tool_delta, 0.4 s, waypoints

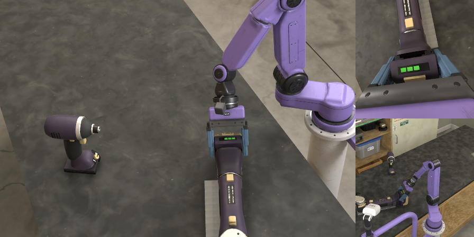R 46 1255 1038, 0 78 -63, -100 2 2, 80. Camera 2290, -5 73 68, 100 7 0

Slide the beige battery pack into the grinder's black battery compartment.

R498500502501501501514
